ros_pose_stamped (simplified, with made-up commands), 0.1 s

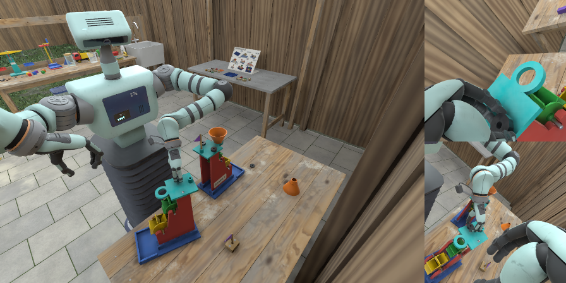R 437 -283 561, -9 -2 -100, 9 100 -3, 34, tips 13 16 104, 20 63 105, 6 62 105. L 400 -24 303, 0 -2 -100, -91 42 -1, 20, tips 15 -23 104, 21 -55 105, 4 -56 105. Base. Camera 886 -314 867, -57 58 -59, 73 69 -3
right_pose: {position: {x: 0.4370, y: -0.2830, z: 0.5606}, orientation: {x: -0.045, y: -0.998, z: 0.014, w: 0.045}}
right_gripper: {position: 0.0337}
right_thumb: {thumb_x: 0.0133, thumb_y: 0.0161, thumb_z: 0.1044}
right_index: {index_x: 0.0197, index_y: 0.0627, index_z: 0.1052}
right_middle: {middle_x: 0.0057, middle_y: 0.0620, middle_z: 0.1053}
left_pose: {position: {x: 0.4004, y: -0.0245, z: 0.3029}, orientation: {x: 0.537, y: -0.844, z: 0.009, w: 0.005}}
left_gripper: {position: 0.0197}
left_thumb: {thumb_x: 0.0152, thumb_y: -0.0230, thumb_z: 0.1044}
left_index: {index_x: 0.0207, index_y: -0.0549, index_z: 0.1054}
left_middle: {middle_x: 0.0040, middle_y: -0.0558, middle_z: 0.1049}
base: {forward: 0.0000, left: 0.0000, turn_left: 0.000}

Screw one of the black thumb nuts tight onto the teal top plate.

right_pose: {position: {x: 0.4369, y: -0.2821, z: 0.5609}, orientation: {x: -0.045, y: -0.998, z: 0.015, w: 0.045}}
right_gripper: {position: 0.0338}
right_thumb: {thumb_x: 0.0132, thumb_y: 0.0162, thumb_z: 0.1044}
right_middle: {middle_x: 0.0057, middle_y: 0.0621, middle_z: 0.1053}
left_pose: {position: {x: 0.4010, y: -0.0234, z: 0.3034}, orientation: {x: 0.492, y: -0.871, z: 0.008, w: 0.005}}
left_gripper: {position: 0.0050}
left_thumb: {thumb_x: 0.0143, thumb_y: -0.0499, thumb_z: 0.0935}
left_index: {index_x: 0.0181, index_y: -0.0402, index_z: 0.1005}
left_middle: {middle_x: 0.0043, middle_y: -0.0439, middle_z: 0.1001}
base: {forward: 0.0000, left: -0.0001, turn_left: 0.000}
